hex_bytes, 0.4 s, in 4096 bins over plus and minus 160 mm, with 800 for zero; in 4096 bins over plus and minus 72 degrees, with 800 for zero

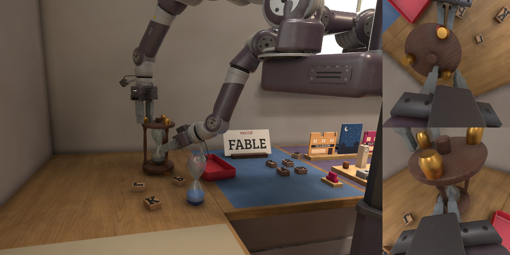R -82 259 858, -76 50 41, 47 0 88, 12. L -167 160 883, 0 100 0, -51 0 -86, 39. Base. Camera 365, 1 21 98, 100 -3 0

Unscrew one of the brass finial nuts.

800800800800800800FFF7F27FB7F9801802801FFB800800800
